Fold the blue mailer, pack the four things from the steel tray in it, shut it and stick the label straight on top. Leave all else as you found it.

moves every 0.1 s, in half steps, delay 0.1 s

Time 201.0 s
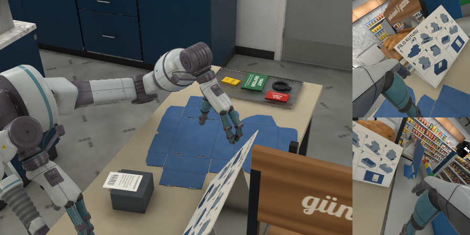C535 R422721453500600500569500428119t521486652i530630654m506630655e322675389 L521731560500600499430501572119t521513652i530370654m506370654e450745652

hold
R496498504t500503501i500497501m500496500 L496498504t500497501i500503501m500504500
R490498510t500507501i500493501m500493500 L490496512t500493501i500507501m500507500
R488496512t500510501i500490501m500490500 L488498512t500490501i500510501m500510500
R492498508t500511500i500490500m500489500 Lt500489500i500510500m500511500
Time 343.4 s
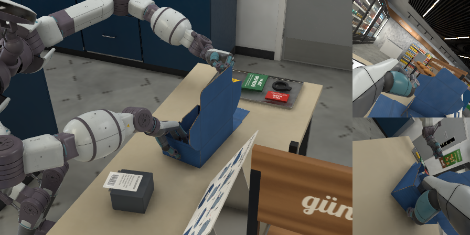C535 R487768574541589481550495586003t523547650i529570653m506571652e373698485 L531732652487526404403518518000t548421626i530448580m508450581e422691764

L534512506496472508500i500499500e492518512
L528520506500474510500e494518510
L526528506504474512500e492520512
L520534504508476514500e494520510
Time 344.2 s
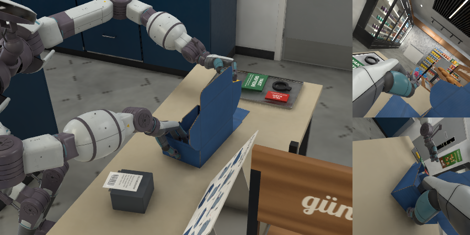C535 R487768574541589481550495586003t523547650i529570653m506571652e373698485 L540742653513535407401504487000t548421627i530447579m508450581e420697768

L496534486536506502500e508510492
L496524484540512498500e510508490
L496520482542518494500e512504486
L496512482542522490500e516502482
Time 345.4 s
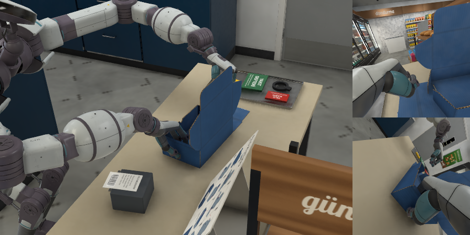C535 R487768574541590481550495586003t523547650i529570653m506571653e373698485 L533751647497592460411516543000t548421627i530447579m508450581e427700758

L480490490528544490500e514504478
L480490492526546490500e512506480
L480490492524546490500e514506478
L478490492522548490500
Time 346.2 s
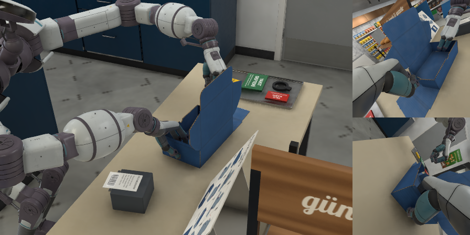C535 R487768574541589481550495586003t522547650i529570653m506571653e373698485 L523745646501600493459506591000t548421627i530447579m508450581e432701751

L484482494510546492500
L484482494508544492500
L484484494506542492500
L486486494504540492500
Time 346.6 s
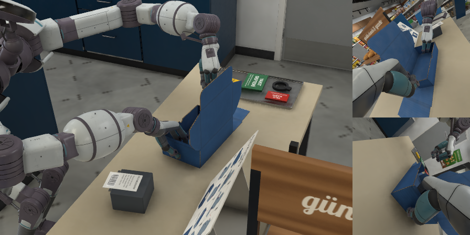C535 R487768574541589481550495586003t522547650i529570653m506571653e373698485 L519741645507600498489502599000t548421627i530447579m508450581e434701747

L488484494502538492500
L488486494502536492500
L490486494500532494500
L492488494500530494500
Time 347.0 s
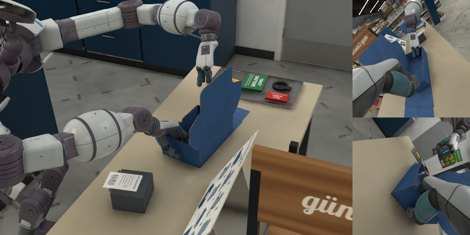C535 R487768574541589481550495586003t522547650i529570653m506571653e373698485 L516737644514599497516501599000t548421627i530447579m508450581e436702745

L494488494500526496500
L494490496500524496500
L494494496500520496500
L496494496498518496500
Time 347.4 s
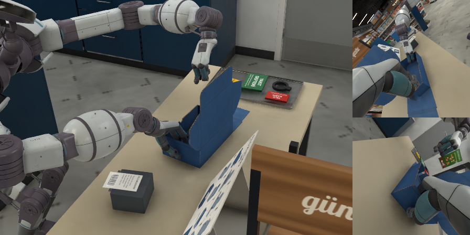C535 R487768574541589482550495586003t522547650i529570653m506571653e373698485 L514734643517598494534500594000t548421627i530447579m508450581e437702742

L498496496498514498500
L500498498500510498500
L500502498500508500500
L502502498
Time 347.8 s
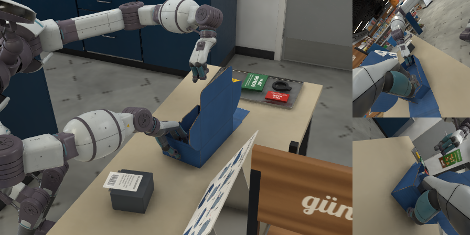C535 R487768574541589481550495586003t522547650i529570653m506571653e373698485 L513733643519598491542500591000t548421627i530447579m508450581e437702741

hold
hold
hold
R502512498 L480502498500490500500
R500504498500496502500 L458502496500482500500
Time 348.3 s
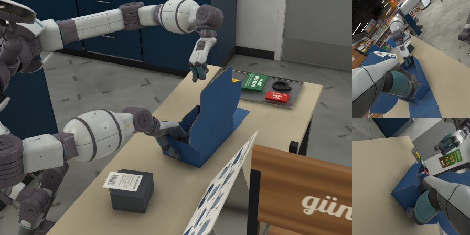C535 R487768574541589482550495586003t522547650i529570653m506571653e373698485 L513733643518598491544500590000t548421627i530447579m508450581e438703741

R496504500500486502500 L444502498500478500500
R492504502500474502500 L442502498500478500500e466492558
R488504502500466502500e494500496 L442502496500476500500
R488504502500462500500e492508494 L446502490500478500500
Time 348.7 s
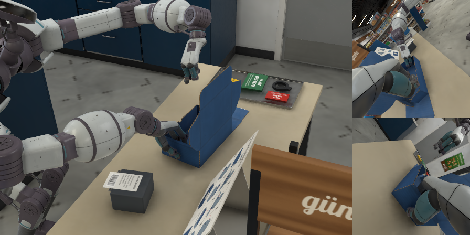C535 R487767574541590485543496590003t523547650i529571653m506570652e372698484 L503733642520598494531500595000t548421627i530447579m508450581e433702751

R488504504500462500500 L458502476498482500500
R490504504500466502500 L476508460498488500500
R496508502500478502500 L498508450
R500514500t501526489i500478490 L512510446500500502500
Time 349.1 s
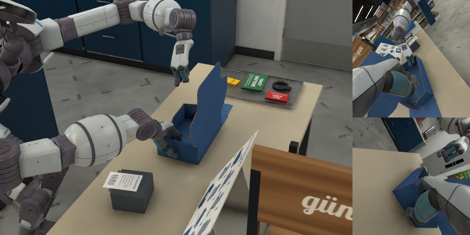C535 R484767576544590495519496598002t524548650i529571654m506569652e371701483 L495733638521598496518500598000t548421627i530447579m508450581e430701755

R500518500 L518510446
R500522500 L520510450500504500500
R502524500 L514508468
R502522500500498502500
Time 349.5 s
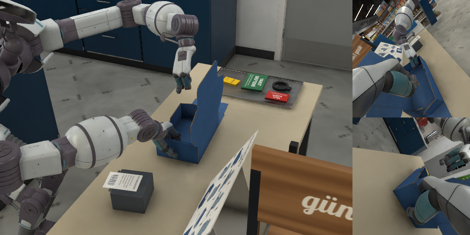C535 R484768576544590497516496599002t524548650i528572654m506569652e371702483 L497735627520598496519500598000t548421627i530447579m508450581e435702746

L504502498
hold
hold
L506510462500502500500e514494472
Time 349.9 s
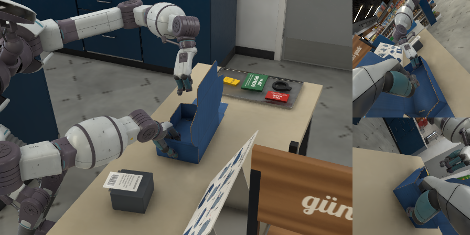C535 R484768576544590497515495599002t524548650i528572654m506569652e371702483 L498735626521598496519500598000t548421627i530447579m508450581e436702745

L508518424500506500500e528496442
L507524396500508500500e538502418
L507526398500508500500e534508418
L507524400500508500500e532506414
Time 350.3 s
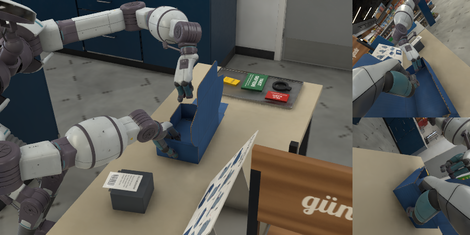C535 R484768576544590497515495599002t524548650i528572654m506569652e371702483 L498737613520598495522500597000t548421627i530447579m508450581e440702735

L509520402500508500500e527506412
L507522400500508500500e523508412
L509522400498508498500e520508414
L507524402498508498500e517508412
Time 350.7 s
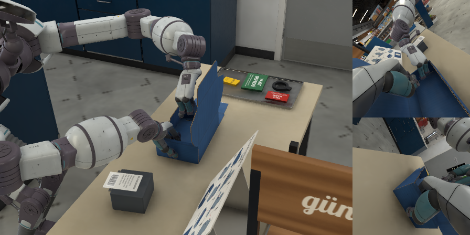C535 R484768576544590497515495599002t524548650i528572654m506569652e371702483 L499741593519598495528500596000t548421627i530447579m508450581e446703717

L507528406500508498500e513512410
L508546422500508500500e508520426
L506560442
L506550472
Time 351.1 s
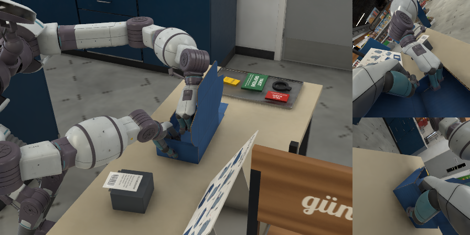C535 R484768576544590497515495599002t524548650i528572654m506569652e371702483 L500747574519598493534500594000t548421627i530447579m508450581e449705699

hold
L504504500
hold
hold
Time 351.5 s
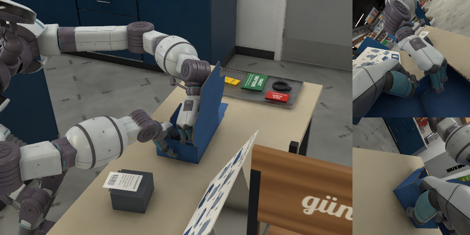C535 R484768576544590497515495599002t524548650i528572654m506569652e371702483 L500753571519598493534500594000t548422627i530447579m508450581e449708696

Rt501520492i501482493m500496498 L504520502500502500500
Rt500514495i501486495m500498499 L506534504
Rt500510497i501489496m500499499 L506544506
Rt500507498i500490497m500500499 L506546506
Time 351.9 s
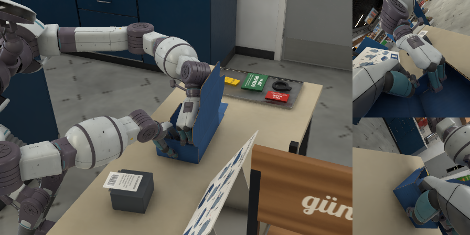C535 R484768576544590497515495599003t524548650i529572654m506570652e371702483 L500755571520598492535500594000t548420625i530447579m508450581e449710696

Rt499506499i500492497 L504546504t498500502
Rt500504499i500492497m501500500 L504542500
Rt500504499i500493498 Lt499502504i500501501
Ri500495498m500501501
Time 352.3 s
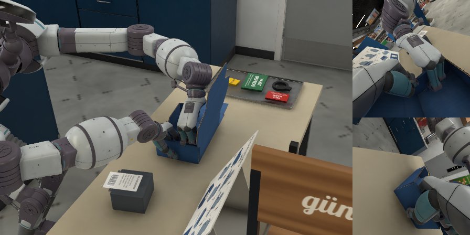C535 R484769576544590497515495599005t522546651i529572654m506570652e371703483 L501756572518598492535502594000t547419622i530447579m508450581e449712696

Rt501506498i500493498m500498500 Lt498502505i500500501
Rt501506499 L504546500
Rm500499500 L506560504t498503506e498516510
Rt502506499 L506566504i500501500
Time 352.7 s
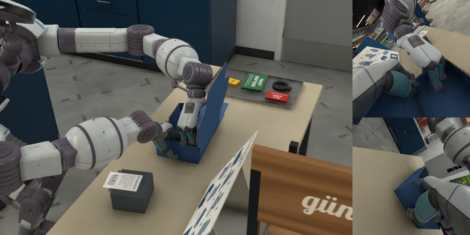C535 R483769576544590497515496599005t522546651i529572654m506570653e371703483 L500756572517598492535502594000t547418622i530446579m508450581e449712696

Rm500499500 L506566504t498504508i500501500
Lt498505509i500500499
Lt498506510
Lt498506511
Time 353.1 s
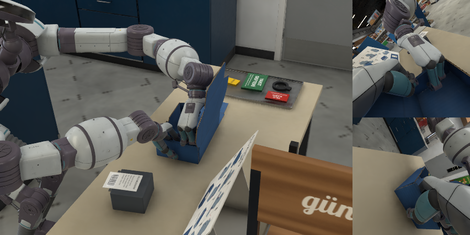C535 R483769576544590497515496599005t522546651i529572654m506570653e371703484 L500757572516598490535504594000t547417622i530445578m508450581e449712696

Lt498507512
Lt498508513i499502499
Rt503510497i500490497m500498499 L506558500506500490500t498510514i499502499
Rt504522492i500483494m500494498 L506528494t498511515
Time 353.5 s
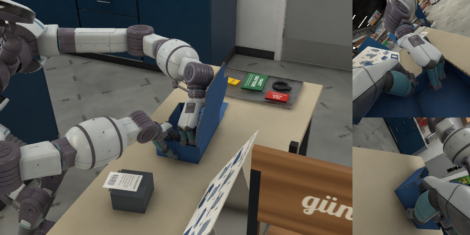C535 R483769576544590497515496599005t522546651i529572654m506570653e371703484 L500756572515598490534504594000t547417622i530444578m508450581e449712696

Rt506532486i500476490m500490496 L508490492506498490500t498512516
R504512498t506532485i500476490 L510454504t497512514i499501498e502458508
Rt506532485i500475490m501490496 L510428526502498494500e500448524
Ri499474489 L506428562502498498500t499501500e496458552
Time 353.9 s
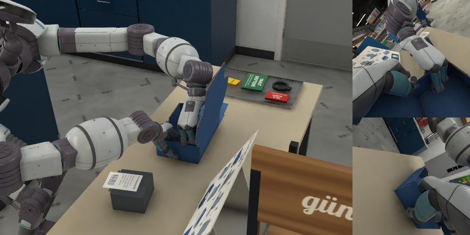C535 R483769576544590498515495599002t523547651i529572654m506569653e371703483 L501753571517598493534501594000t546426636i529445578m508450581e449709695

Rt504531485m501490495 L507450592502498502500t502495493i501501500e492478572
R500510500 L509472608502498506500t503493491i501501501e488490584
R500506500 L509476610502498508500e486492582
R498506498500490502500e502504500 L507478608504498508500i500501501e482494578
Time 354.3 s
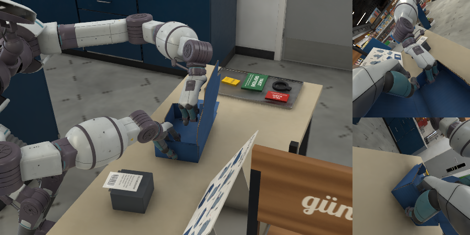C535 R484768576544590497516495599003t527546652i539569654m507568653e371702483 L502741588517598494532500595000t546425632i529446577m508450581e448703709

R494506496500480500500 L507476608504498508500e482494572
R492506496500474500500 L507474610502498508500t500498499e482492568
R494506496500476502500 L507478604502498508500i500500499e480492564
R498514498500484502500 L504486568t499498499i500501500
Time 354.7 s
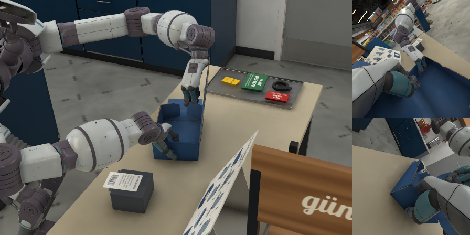C535 R483768575545590502505495600003t527545652i539568654m507569653e370704483 L503736610513599496531500595000t548423630i529446577m508450581e444702725

R500520500498494502500t502534484i490476488 L502496526502500504500
R498522502498508502500
R498522504500516502500
R502516504500514502500t508534484i499479490 L504504500
